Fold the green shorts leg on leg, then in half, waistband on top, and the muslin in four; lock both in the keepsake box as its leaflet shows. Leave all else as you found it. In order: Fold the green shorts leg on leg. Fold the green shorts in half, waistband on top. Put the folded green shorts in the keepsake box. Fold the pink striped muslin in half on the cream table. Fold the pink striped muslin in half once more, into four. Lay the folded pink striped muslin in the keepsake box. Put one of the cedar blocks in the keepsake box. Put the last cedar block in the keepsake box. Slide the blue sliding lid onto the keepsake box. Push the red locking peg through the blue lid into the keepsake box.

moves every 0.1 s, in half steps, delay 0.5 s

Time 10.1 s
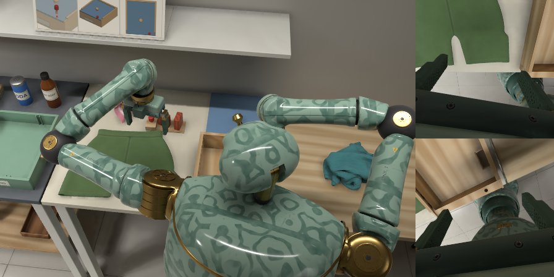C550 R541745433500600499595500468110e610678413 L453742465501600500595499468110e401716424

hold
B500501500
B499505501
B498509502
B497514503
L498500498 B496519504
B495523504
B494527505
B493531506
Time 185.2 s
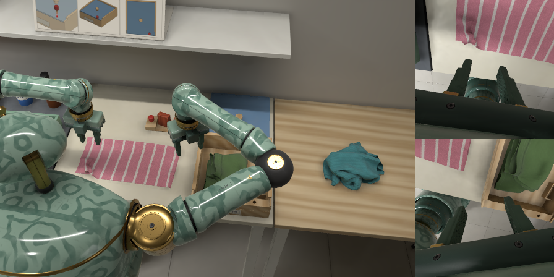C550 R485747447501600502594498535059e539702398 L406759465500600500598500483041e335697460

R503490494
R501496496500504500500
L500500498500502500500
hold
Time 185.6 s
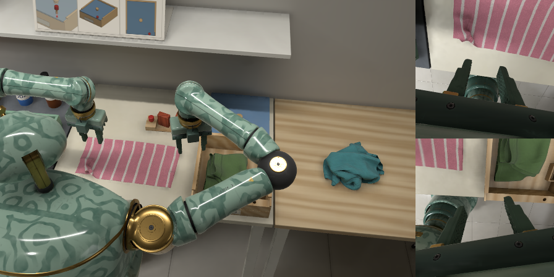C550 R487743444500600501599499516059e540698394 L408757464500600500598500483041e337696460

hold
B500499500
B504492504
B509479511
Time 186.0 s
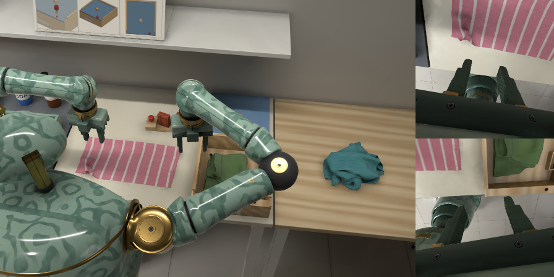C550 R488741442500600500600500507059e540697393 L410755464500600500598500483041e338695460

B515465517
L506500501 B517459519
B517461518
B513472514
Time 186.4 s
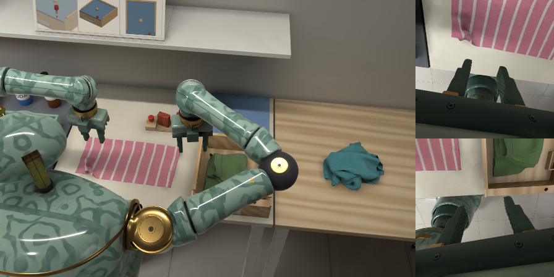C550 R488741442501600500600499507059e540697393 L410756463500600500598500482041e338695460

B506486508
hold
hold
hold
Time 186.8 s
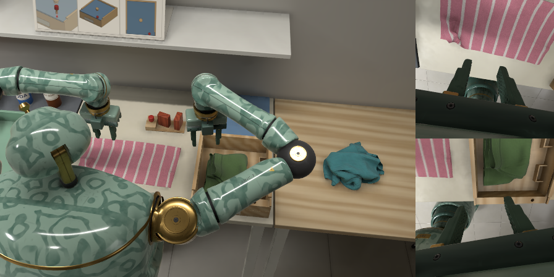C550 R500741450500600500599500512059e551697401 L420756467500600500599501486041e347695460

hold
hold
R498508498e500506502 L498508498e502494500
R498524500e503520504 L498526500e504496501
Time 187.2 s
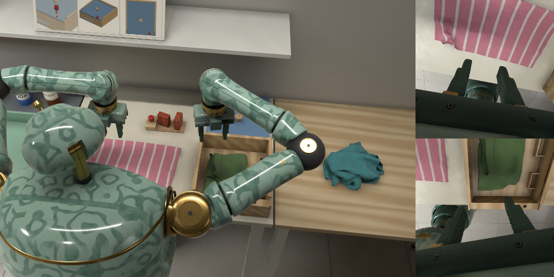C550 R503741453500600500599500514059e558697407 L423755469500600500599500489041e352695460

R500544502498500500500e505538507 L500544502498500500500e505508505
R501554504e505546507 L500552502e505518507
R500554500e507548507 L500552500e505524509
R500546498e507548507 L500548498e505524509
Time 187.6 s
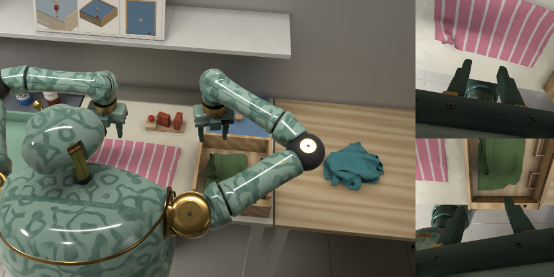C550 R503741453500600500599500514059e558697407 L423756469500600500599500489041e352695460

R499538496e507546507 L500538498e505520507
R499528496e507540505 L499528496502500500500e503514504
R499510496502500500500 Le500498498
hold
